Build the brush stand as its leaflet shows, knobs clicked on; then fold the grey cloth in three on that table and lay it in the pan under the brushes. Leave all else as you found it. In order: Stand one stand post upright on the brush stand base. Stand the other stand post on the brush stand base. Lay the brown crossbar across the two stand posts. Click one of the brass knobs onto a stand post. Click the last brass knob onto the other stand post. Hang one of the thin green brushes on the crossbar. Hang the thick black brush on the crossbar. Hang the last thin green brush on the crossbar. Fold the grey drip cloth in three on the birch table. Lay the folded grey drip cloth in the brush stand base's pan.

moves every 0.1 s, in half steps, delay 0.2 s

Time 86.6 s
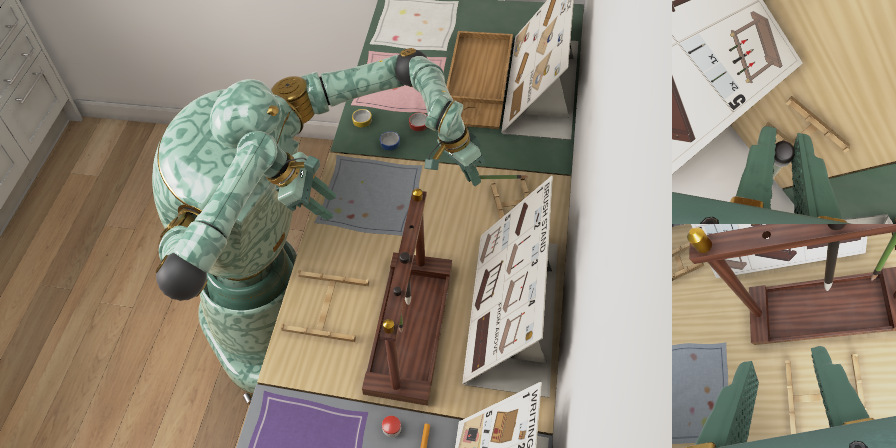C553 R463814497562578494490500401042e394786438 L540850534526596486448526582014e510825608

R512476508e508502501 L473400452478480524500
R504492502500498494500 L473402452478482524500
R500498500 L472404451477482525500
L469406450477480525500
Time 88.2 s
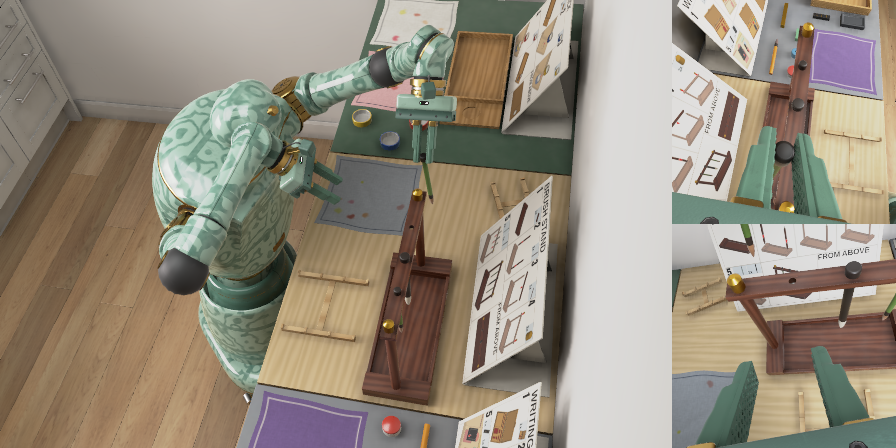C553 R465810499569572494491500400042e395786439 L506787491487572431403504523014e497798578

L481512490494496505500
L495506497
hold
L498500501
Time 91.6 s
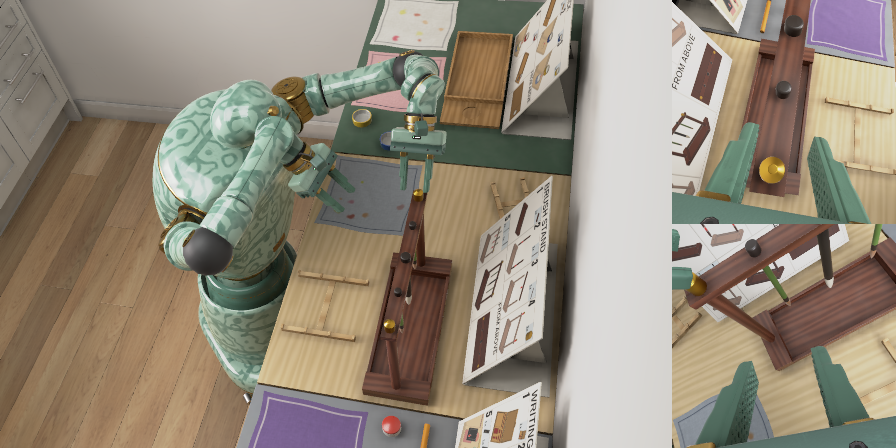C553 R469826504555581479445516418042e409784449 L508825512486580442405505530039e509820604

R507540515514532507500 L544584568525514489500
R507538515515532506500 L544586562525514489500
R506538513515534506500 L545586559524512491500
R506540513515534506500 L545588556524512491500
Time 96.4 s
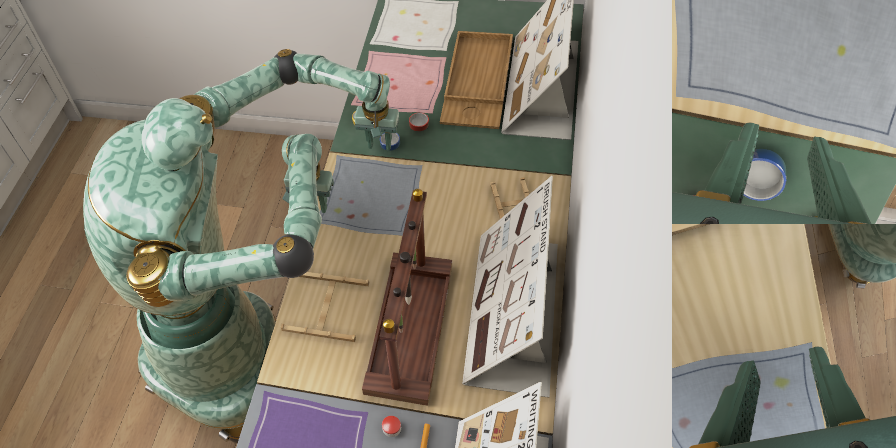C553 R442878543500600500403500524039e438826470 L485890601500600500403500525039e427846642

hold
R538514507 L501500502
R578530515 L504500502
R595538519
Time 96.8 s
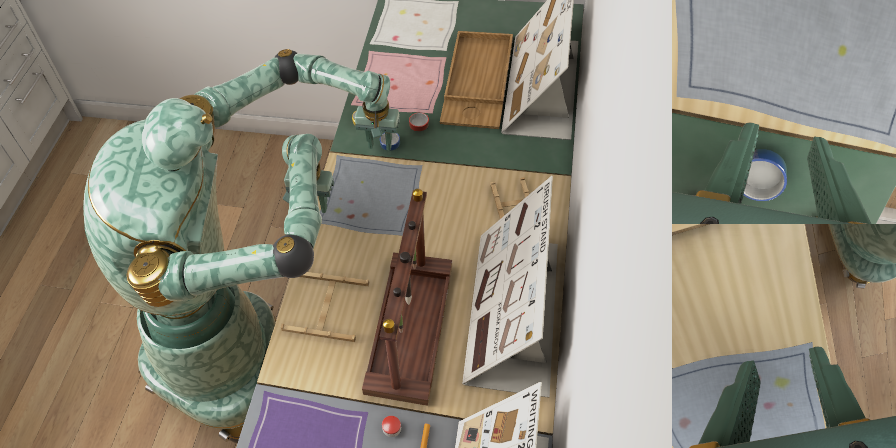C553 R445879544500600500403500525039e439826471 L485890601500600500403500525039e427846642

R595536519
R594536518500500497500
R589534516
R557520509 L500500500
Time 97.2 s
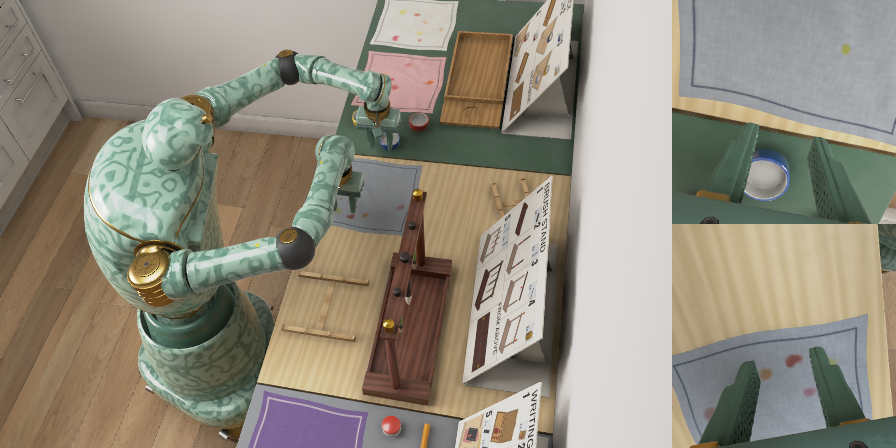C553 R465888548499600500403499525039e439830480 L486890601500600500403500525039e427846642

R522506505
hold
hold
R516536491 L518536487
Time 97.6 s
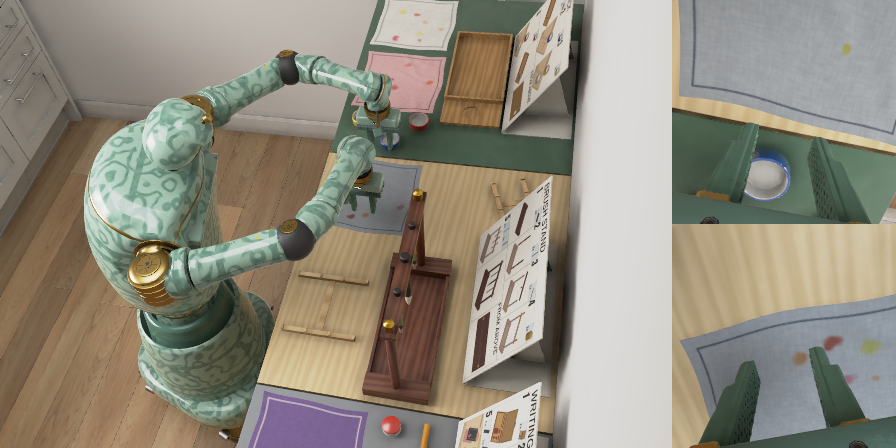C553 R472890549500600500403500525039e438832485 L486890601500600500403500525039e427846642

R531572481 L533572474
R530578483 L532582476
R518560490 L520566486
R505540496 L506544495
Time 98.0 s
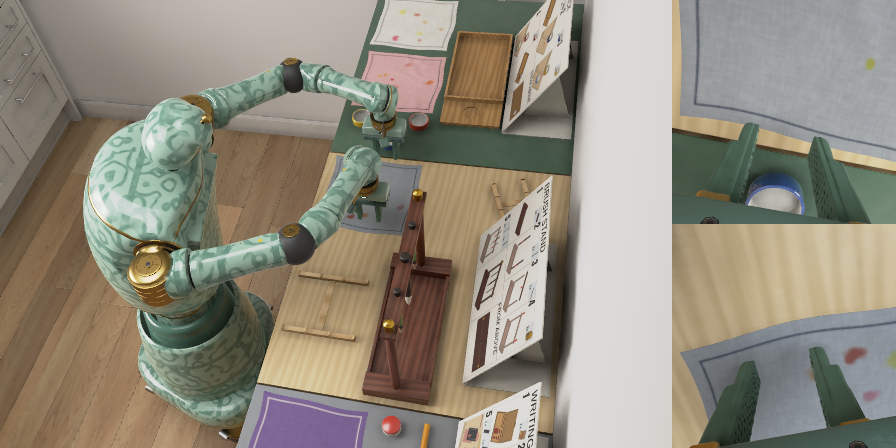C553 R477902547499600500403499525039e438839486 L491902597499600500403499525039e431852637

R500526497 L502528499
R500514497 L500514500
L500506500
R500508500
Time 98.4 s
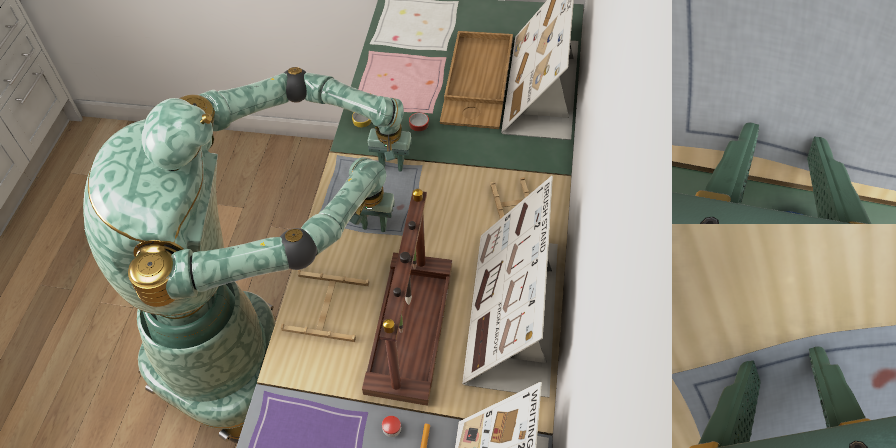C553 R478907546500600500403500525039e438842486 L492908597500600500403500525039e431856635

hold
R500508500499500498493 L500506500500500500493
hold
L500506500498500501493
R502508499500500500504
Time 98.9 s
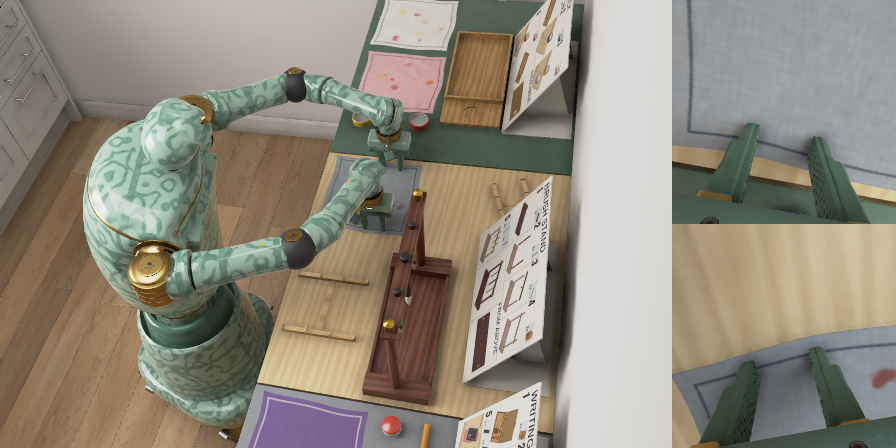C553 R478907546500600500403500525039e438842487 L492908597500600501403500525032e431856635

L500506500500500500493
R502508499499500498493
L500506500500500500493
R502508499499500498493
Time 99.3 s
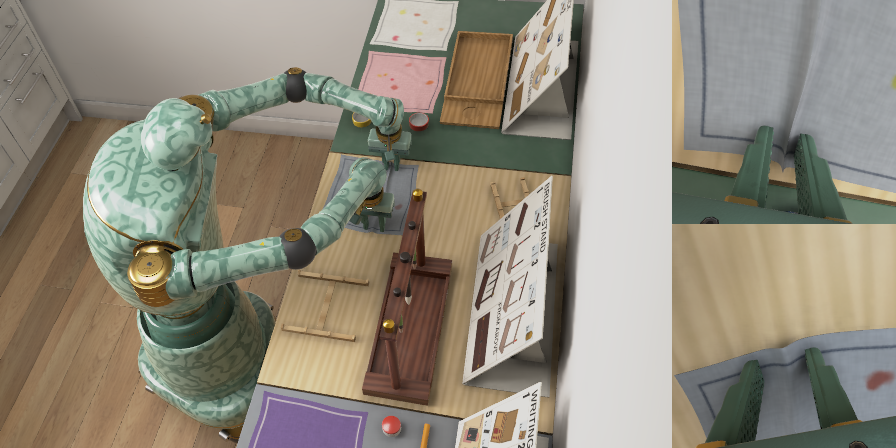C553 R478907546500600500403500525026e438842487 L492908597500600500403500525018e431856635

L500506500500500500496
R502508499500500500493
L500506500498500501497
R502508499500500500495
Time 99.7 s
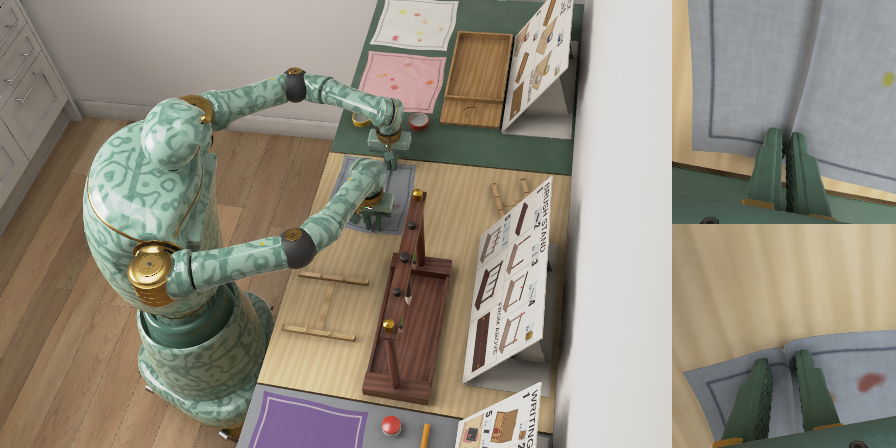C553 R478907546500600500403500525013e438842487 L492908597500600501403500525006e431856635

hold
R502508499499500498497
L500506500500500500497
L500506500500500500504
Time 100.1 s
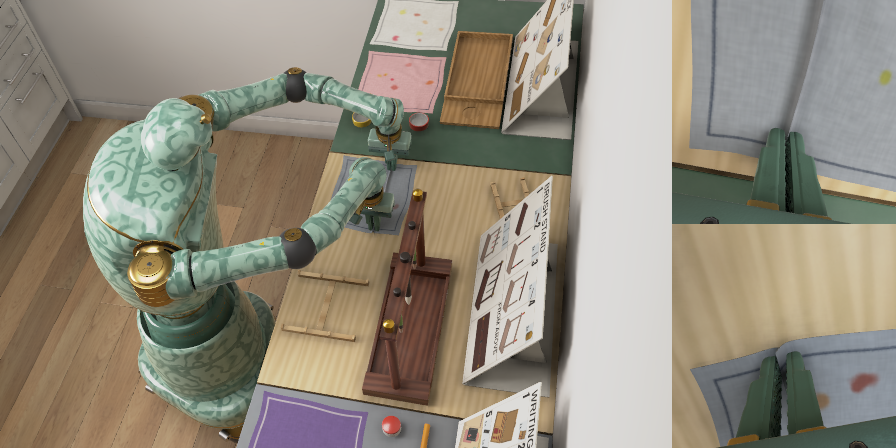C553 R478907546500600500403500525002e438842487 L492908597500600500403500525002e431856635

hold
R502508499500500500497
hold
hold
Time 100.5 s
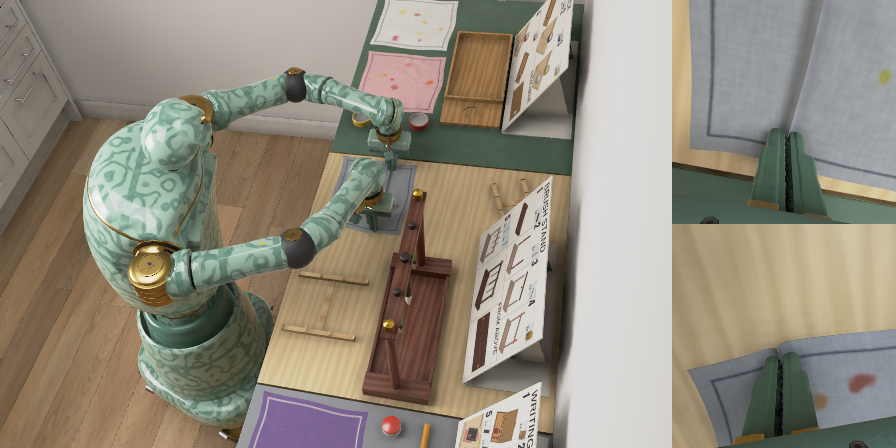C553 R478907546500600500403500525002e438842487 L492908597500600500403500525002e431856635

R502508499500500500504
hold
hold
hold
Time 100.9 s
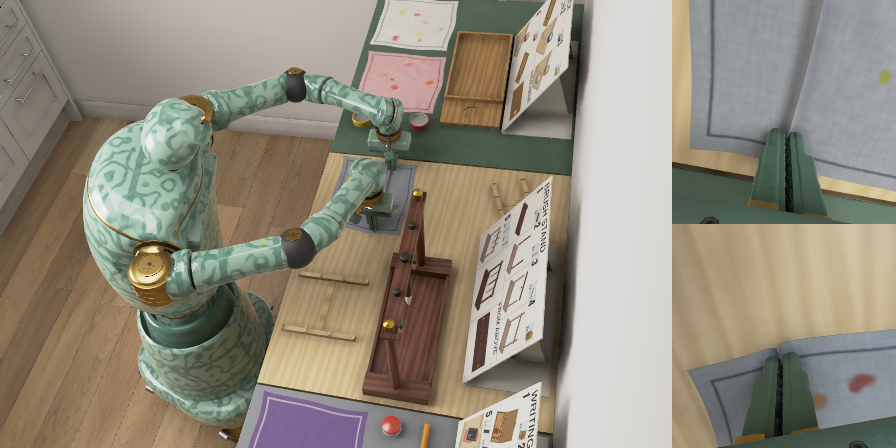C553 R478907546500600500403500525002e438842487 L492908597500600500403500525002e431856635

R500504500 L500504500
R497490500 L496488501
R491470502 L490470503
R481454503 L481454505
R473454505 L475454508
R481472503 L481472505
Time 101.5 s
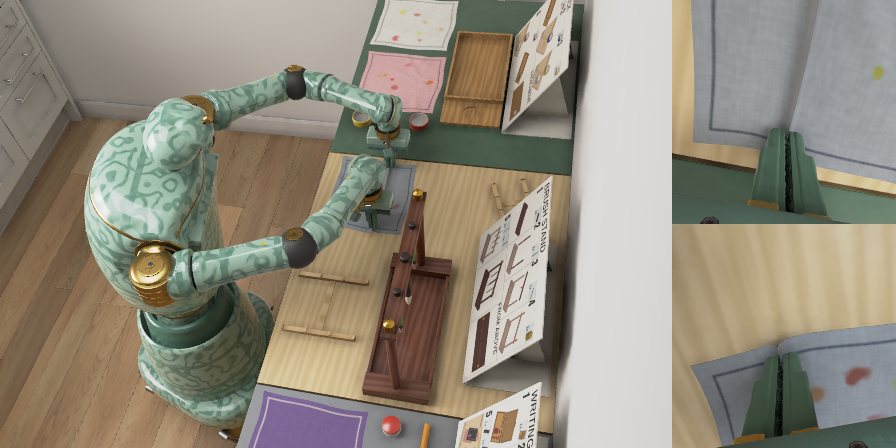C553 R475901547500600500403500525002e438839485 L490902597500600500403500525002e430853637

R493490501500500500500
hold
hold
R499498498
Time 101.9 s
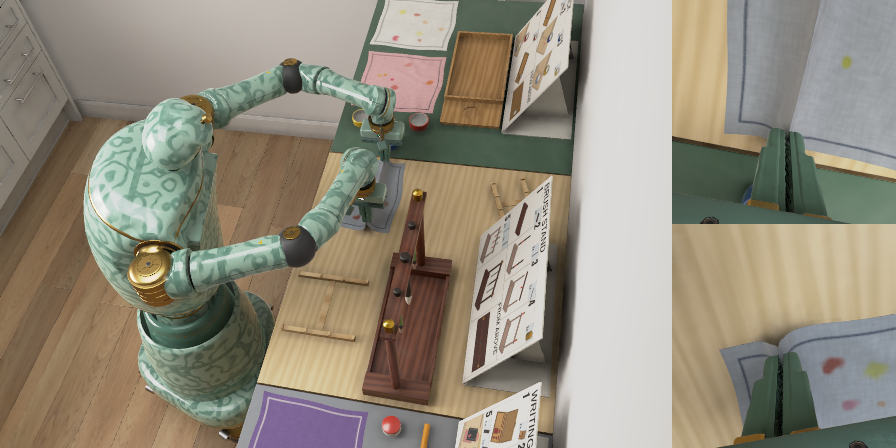C553 R474899547500600500403500525002e438836484 L488900598500600500403500525002e429851639

R494496500500500500490 L494496502500500500490
R481488503e502502493 L481488505
R465480508 L467478510
R451472513 L452472512502500499500
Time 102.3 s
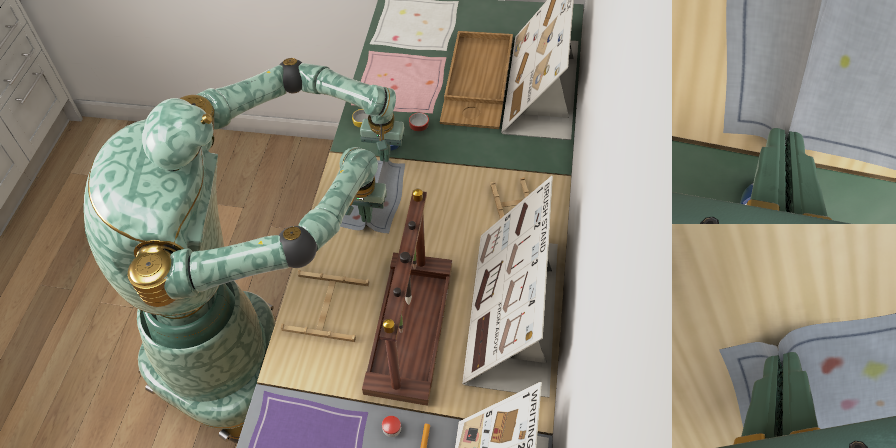C553 R472898547500600500403500525002e439836483 L487899598500600500403500525002e428851640

R442472515 L442472515500500497500
R438482516499500498500 L438482516499500496500
R436496517498500494500 L438496516498500494500
R438512516498498491500 L438512516498500494500
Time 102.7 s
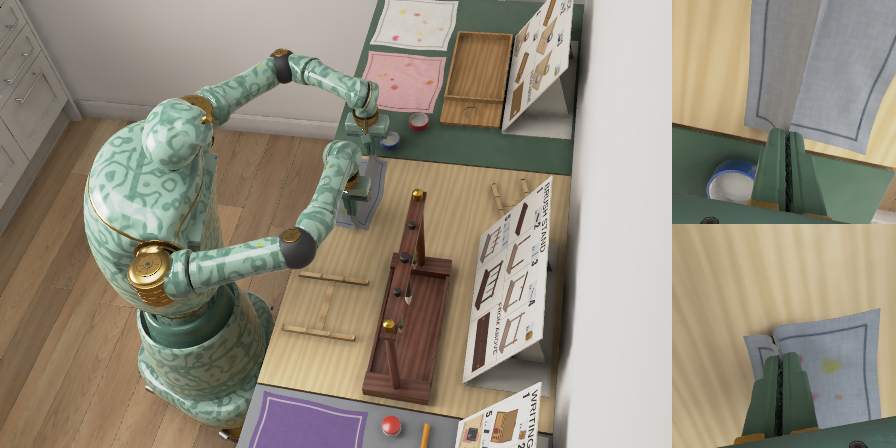C553 R459893551502600499403502525002e439834481 L474894601503600500403503525002e420848649

R441524513497498490500 L440522516498500491500
R448530513497500490500 L449530514497500490500
R457530510498500488500 L458532512497500490500
R467532507499500490500 L468532509497500490500
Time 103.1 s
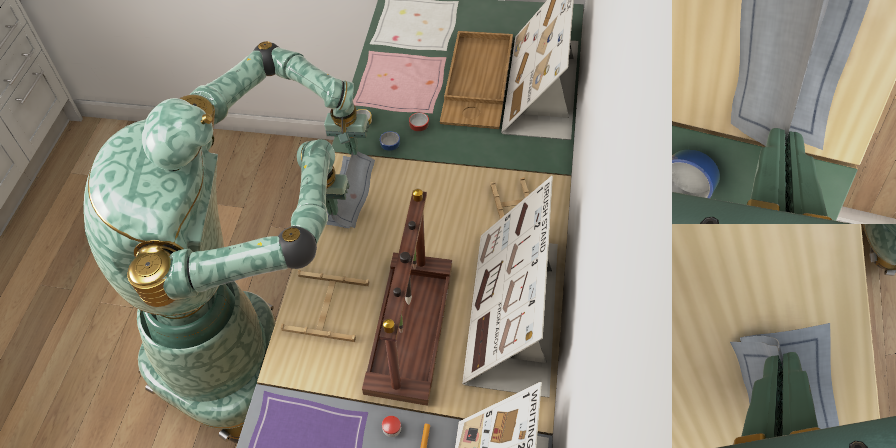C553 R448898554510599497404511524002e439835482 L463899605510599497404510525002e409849658

R475530505498500491500 L477530507499500490500
R483526504498500494500 L483524504499500493500
R487518503498500494512 L485518504499500496512
R490506501 L490506503
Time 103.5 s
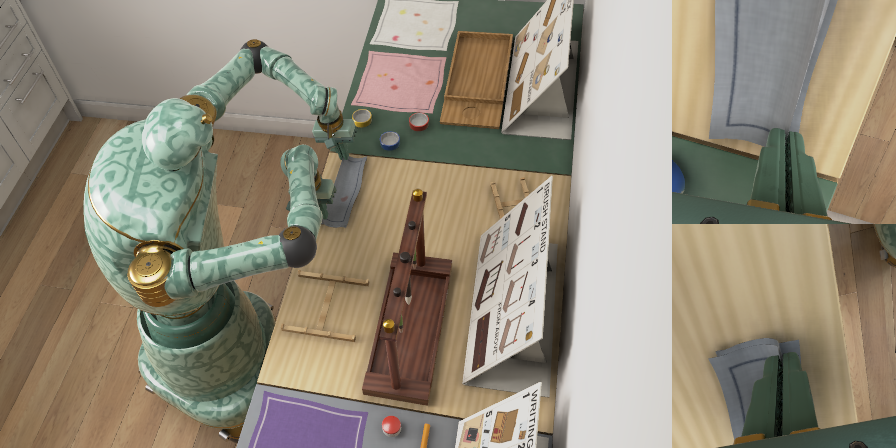C553 R443904555516599496404516524005e438838485 L458905606516599496404516525002e401850661

R490498501500500500506 L491498502500500497507
R491492502500500500500 L490494501
R493482501501500502500 L492484499500500503500
R496462501502500506500 L496460501502500509500
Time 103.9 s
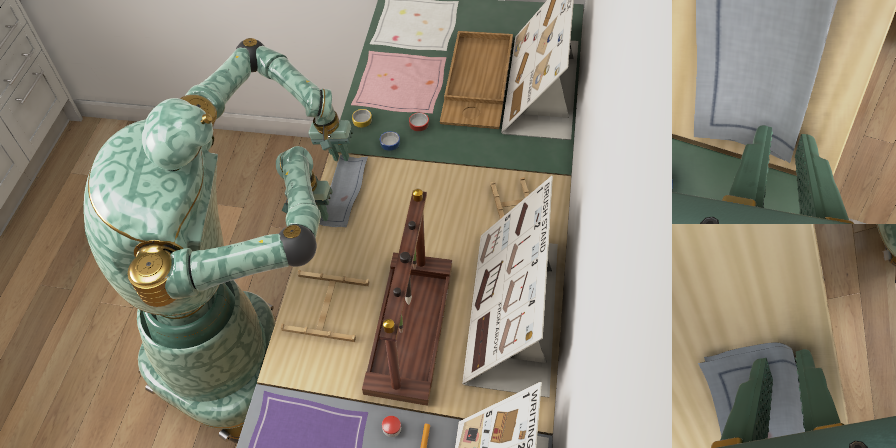C553 R441903555517598496404517524020e438838486 L456905606517598496405518525020e399849663

R500450500502494512500 L500448500501494510500
R500458500498482510500 L499458498496482508500
R500476500494472505505 L499478498494470505505
R500490500493466501500 L500490500494466502500
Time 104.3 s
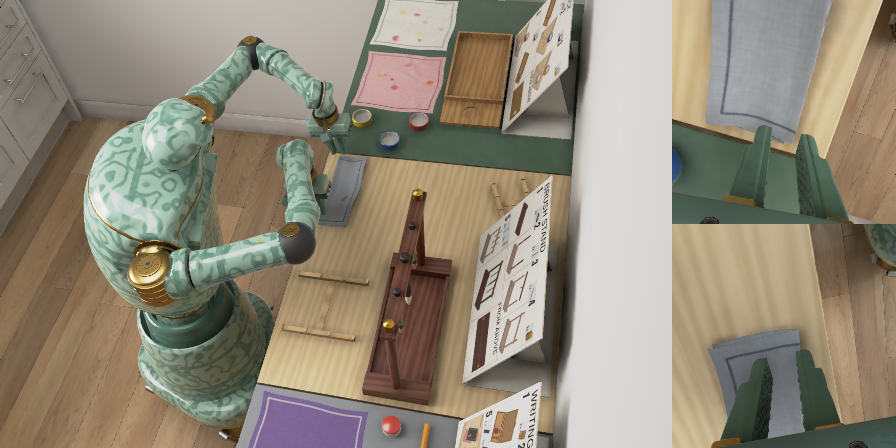C553 R441895555511599497402512518020e438833484 L456896606512599496403512519020e401847662

R500496500493464498503 L501496502494464500500
R500498500493464498500e498492507 L500498500493464498500
R500498500492464499500 L500498500492464499505
R500498500492464499500 L500498500492464499500
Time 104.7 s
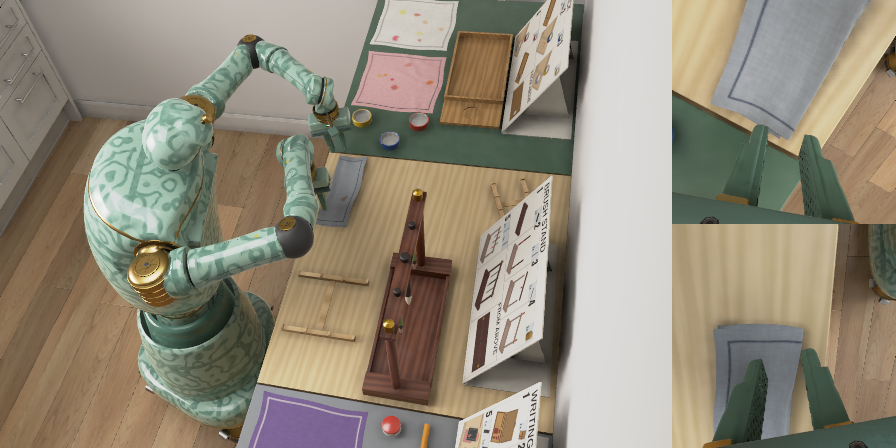C553 R441894555513599495401512492027e438830486 L456895606513599495401512492025e400846662

R500498500493464498505 L500498500492464499500
R500496500493464498500 L500498500493466498500
R503496500493464498500 L500498500493466498504
R503498500492466499500 L501498502493464498500
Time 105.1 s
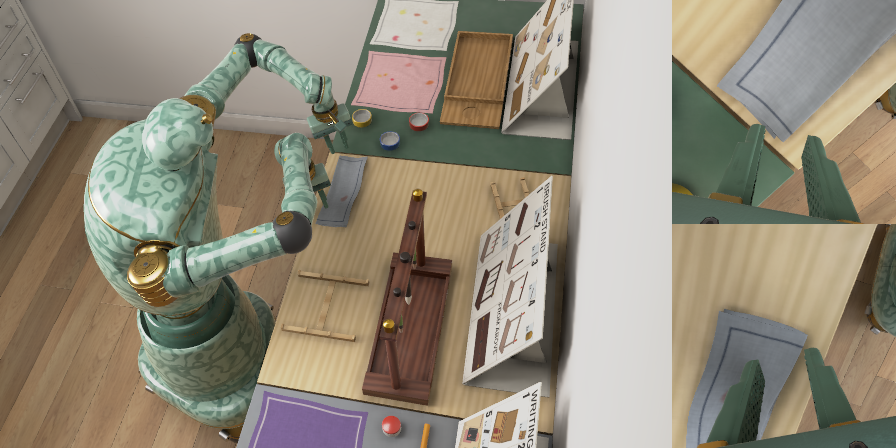C553 R442894555515599493407512466032e437827487 L456895606515599493407512466030e399845663

R500498500492466499504 L501498502492464499503
R500498500493464498500 L500498500492464499500
R500498500494464500503 L500498500494464500500
R500498500493464501500 L500498500494464500500
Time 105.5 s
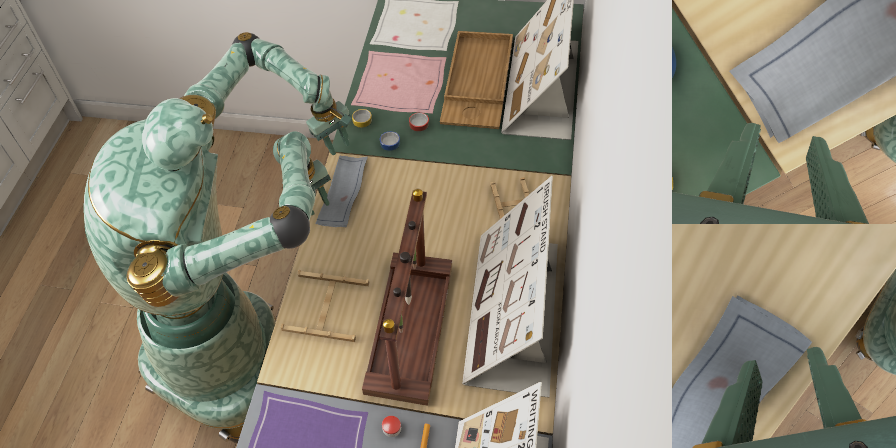C553 R442894556518598492419510442036e436824489 L457895607518598492419510442037e397845664

R501498502492464499500 L500496500493464498505
R501498502493464498500 L501496502492464499500
R500496500493466498505 L501498502492466499500
R500498500493466498500 L501498502493466498500
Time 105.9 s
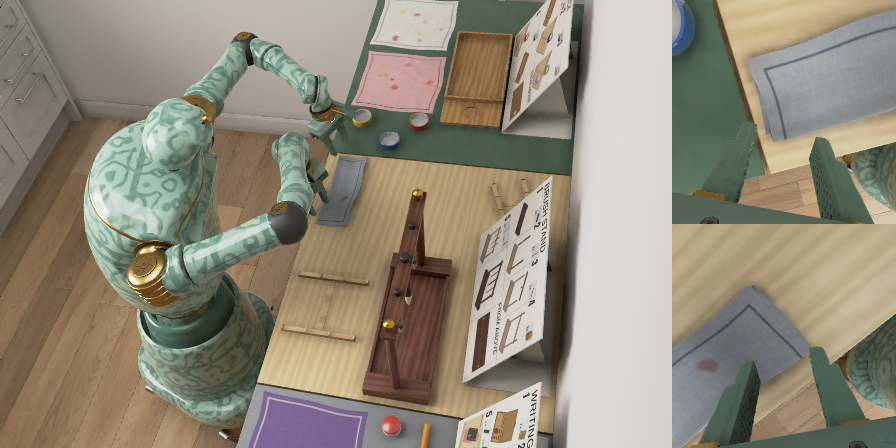C553 R443894556521598492437507422039e435822490 L457895607520598492437507422042e396845664

R501498502493464498500e500500500 L500498500493464498504
R501498502492464499500 L500498500493464498500
R500498500493466498504 L500498500493468498500
R500498500494472500500 L500498500494472500500
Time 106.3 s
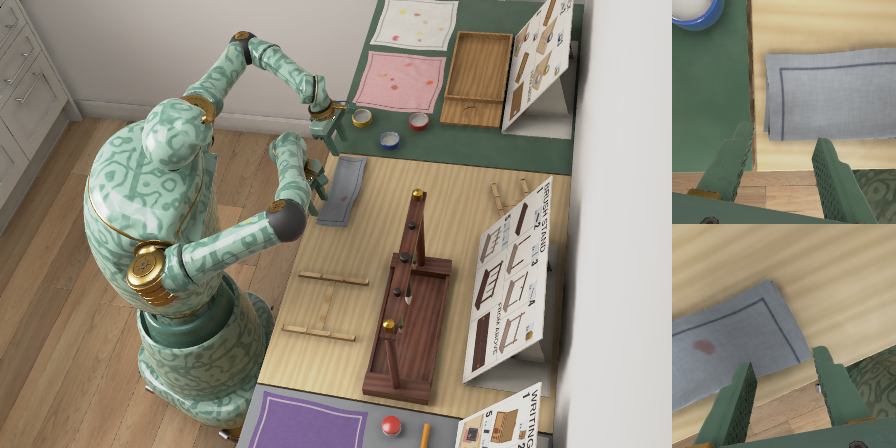C553 R443893556524597492460503408044e435821490 L457894607524597493460503408046e395844665

R500498500497480500500 L500498500494480500500
L500498500497490500500
L498498501500498500503
hold
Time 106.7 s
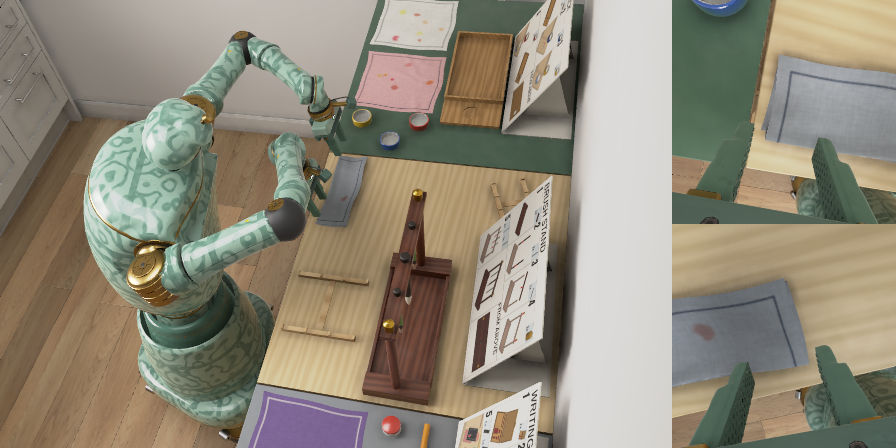C553 R443893556525597494474500403048e435819490 L458894607525597493474500403046e395844665

hold
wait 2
R506508498502500506500 L507508496501500507500
R513518497504500515500 L516520491503500516500
R523528493508500522500 L528530487502500524500
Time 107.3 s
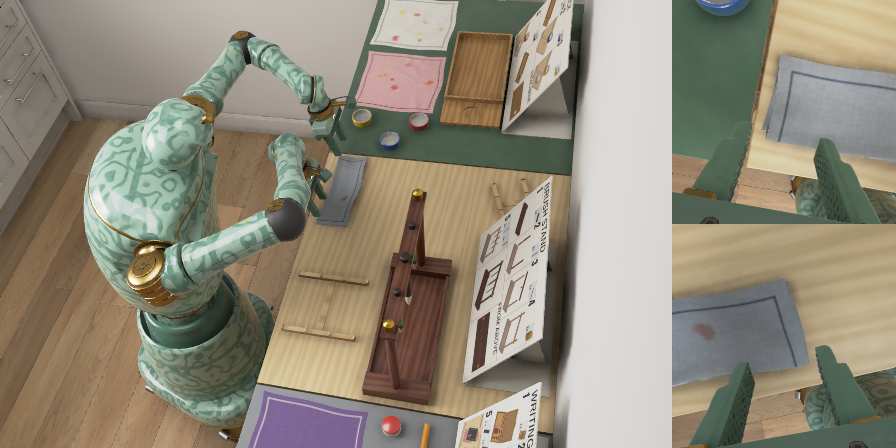C553 R443893556525597494474501403048e435820489 L458894607525597493474500403049e396845664

R526534494511498525500 L530534485503500529500
R525540492511500525500 L527538485503500526500
R519542495510500521500 L522538489504500520500
R510536497505500512500 L513534494502500512500
